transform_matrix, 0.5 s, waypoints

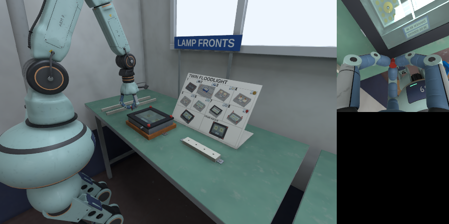R 310 46 107, 1 -1 -100, -79 -62 -1, 11, tips 0 -14 132, 12 6 132, -12 7 132. Base. Camera -19 -722 450, 55 73 -41, 80 -61 -1
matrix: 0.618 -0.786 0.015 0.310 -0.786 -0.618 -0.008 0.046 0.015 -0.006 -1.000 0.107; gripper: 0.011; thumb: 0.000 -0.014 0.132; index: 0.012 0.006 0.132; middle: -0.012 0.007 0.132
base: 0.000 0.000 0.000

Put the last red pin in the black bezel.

matrix: 0.645 -0.764 0.009 0.304 -0.764 -0.645 0.003 0.069 0.003 -0.009 -1.000 0.085; gripper: 0.000; thumb: 0.000 -0.012 0.131; index: 0.009 0.005 0.130; middle: -0.008 0.005 0.130
